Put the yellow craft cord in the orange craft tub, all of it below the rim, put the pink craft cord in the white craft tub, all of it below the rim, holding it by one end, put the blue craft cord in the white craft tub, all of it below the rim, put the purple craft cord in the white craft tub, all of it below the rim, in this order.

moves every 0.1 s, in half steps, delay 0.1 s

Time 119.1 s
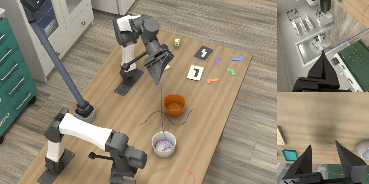C549 R457848436505600500516499599075 L503764485534530411551574544000

L474502533496498496500
L472492535492498495500
L468486533
L471486527
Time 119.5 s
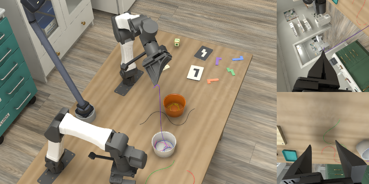C549 R457848436505600500516499599075 L500768489534533412550573546000

L475494523490498497500
L477502522492498499500
L477508524494496501500
L479522522498494502500
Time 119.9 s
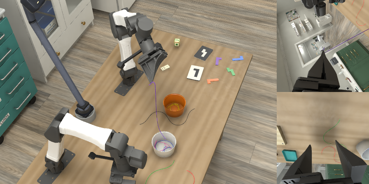C549 R457848436505600500516499599075 L497769493534531411551574545000

L484538516504490502500
L502572500517492506500
L524604479531496509500
L556624450541498513500
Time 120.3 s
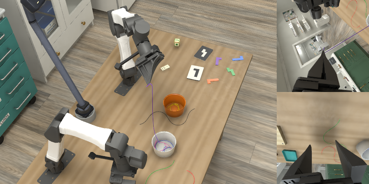C549 R457848436505600500516499599075 L494775495535535413549572549000

L581640426551500516500
L596650414556500518500
L598636418552502518500
L582616433545504515500
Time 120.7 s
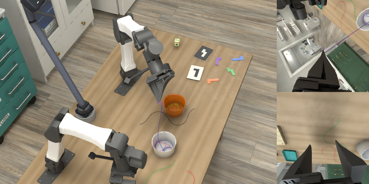C549 R457848436505600500516499599075 L506792483534553423543564563000

L564596451537506514500
L539568472529506511500
L519546492
hold
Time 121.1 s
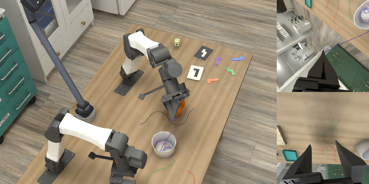C549 R457848436505600500516499599075 L516805473531566431540557572000

hold
hold
hold
hold
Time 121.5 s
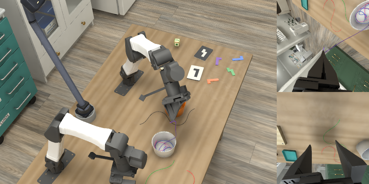C549 R457848436505600500516499599075 L516807474529569434540554574000

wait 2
L475502507504500504500
L444504514507498507500
L405516524515498512500
L373528538525496513500
L358534547531496513500
